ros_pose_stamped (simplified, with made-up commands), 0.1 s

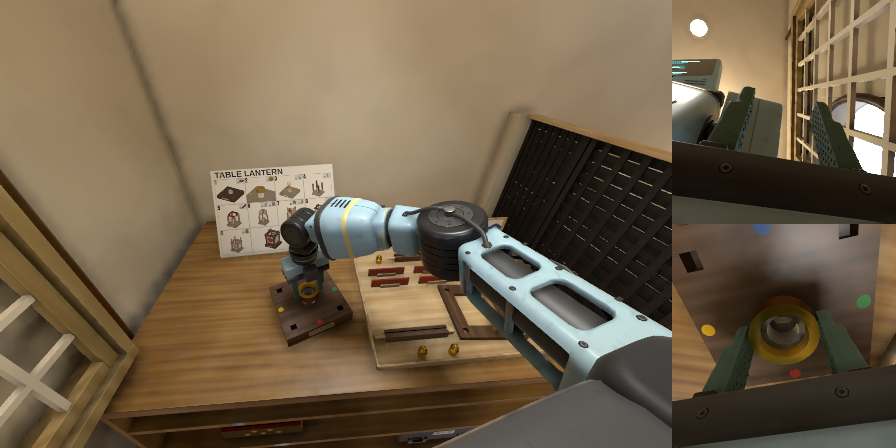R 561 -91 921, -1 -1 -100, 18 -98 1, 57. L 120 265 1047, 48 5 87, 4 100 -8, 52. Base. Camera 106 -26 1453, 78 -25 -57, -30 -95 0
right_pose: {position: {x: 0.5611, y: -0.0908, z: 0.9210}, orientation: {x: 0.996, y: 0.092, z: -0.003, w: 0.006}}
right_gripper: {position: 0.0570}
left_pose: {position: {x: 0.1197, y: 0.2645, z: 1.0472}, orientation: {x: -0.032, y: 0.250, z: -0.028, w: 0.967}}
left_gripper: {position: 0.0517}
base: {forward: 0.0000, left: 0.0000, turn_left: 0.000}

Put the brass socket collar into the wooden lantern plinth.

right_pose: {position: {x: 0.5613, y: -0.0903, z: 0.9152}, orientation: {x: 0.996, y: 0.092, z: -0.003, w: 0.005}}
right_gripper: {position: 0.0470}
left_pose: {position: {x: 0.1198, y: 0.2645, z: 1.0472}, orientation: {x: -0.032, y: 0.249, z: -0.028, w: 0.968}}
base: {forward: -0.0002, left: 0.0000, turn_left: 0.000}
